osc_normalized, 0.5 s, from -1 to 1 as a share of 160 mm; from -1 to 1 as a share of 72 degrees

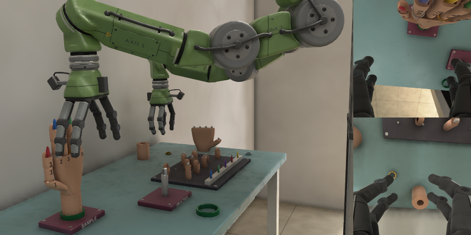R 554 -227 915, -1 0 -100, 0 100 0, 59, tips 18 -39 147, 18 36 147, -18 36 147, -18 -36 147. L 437 379 1011, 0 -1 -100, 0 -100 1, 126, tips 18 74 147, 18 -74 147, -18 -74 147, -18 74 147. Base. Camera -38 1029 1185, 39 -91 -16, -92 -39 -3

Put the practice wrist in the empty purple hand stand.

[0.385, 0.112, -0.144, 0.000, 0.000, 0.000, 0.17, 0.000, 0.012, -0.001, 0.000, -0.003, 0.000, 0.000, -0.003, 0.000, 0.000, 0.003, 0.000, -0.001, 0.008, 0.001, 0.000, 0.000, 0.000, -1.00, 0.000, 0.000, 0.000, 0.000, 0.000, 0.000, 0.000, 0.000, 0.000, 0.000, 0.000, 0.000, 0.000, 0.000, 0.000]
